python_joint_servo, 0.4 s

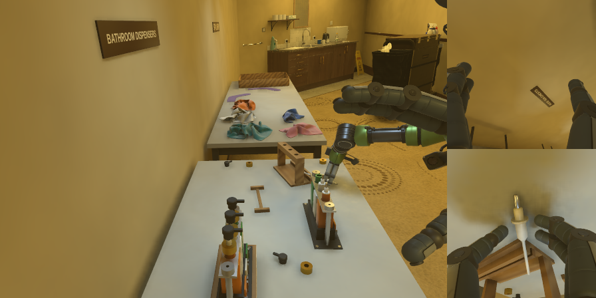R joints 30 -17 97 -40 -62 -84, 341 -430 26, 26 -6 -96, 29 96 2, 35, tips 0 -27 145, 12 25 147, -12 26 146. L joints 35 3 141 -11 -87 -46, 512 495 521, 96 28 -8, -25 64 -73, 126, tips 0 75 145, 12 -74 147, -12 -74 147. Torso joints 788. Base. Camera 626 766 653, 11 -92 -37, -99 -10 -7
right.servo_j([0.523, -0.297, 1.690, -0.697, -1.080, -1.462])
right.gripper.move(0.035)
right.move_thumb(0.000, -0.027, 0.145)
right.move_index(0.012, 0.025, 0.147)
right.move_middle(-0.012, 0.026, 0.146)
left.servo_j([0.614, 0.045, 2.466, -0.186, -1.510, -0.808])
left.gripper.move(0.126)
left.move_thumb(0.000, 0.075, 0.145)
left.move_index(0.012, -0.074, 0.147)
left.move_middle(-0.012, -0.074, 0.147)
torso.move(0.788)
base.move(0.000, 0.000, 0.000)

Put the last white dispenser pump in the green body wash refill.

right.servo_j([0.521, -0.296, 1.681, -0.701, -1.073, -1.453])
right.gripper.move(0.026)
right.move_thumb(0.000, -0.022, 0.145)
right.move_index(0.012, 0.019, 0.147)
right.move_middle(-0.012, 0.021, 0.146)
left.servo_j([0.614, 0.046, 2.466, -0.187, -1.512, -0.809])
